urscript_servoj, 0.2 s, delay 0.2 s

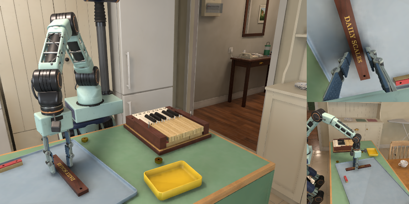R joints 34 38 9 83 -6 60 -33, 524 -271 30, 0 0 -100, 15 -99 0, 44. Torso joints 302. Base. Camera 1254 -379 472, -79 52 -32, 55 84 0
servoj([0.6015, 0.6629, 0.1497, 1.4523, -0.1057, 1.0394, -0.5825])
rq_move(174)
set_torso([0.302])
set_base([0.000, 0.000, 0.0000])

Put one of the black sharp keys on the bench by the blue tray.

servoj([0.5911, 0.6037, 0.1533, 1.4232, -0.0959, 1.1283, -0.5723])
set_base([0.000, 0.000, 0.0001])
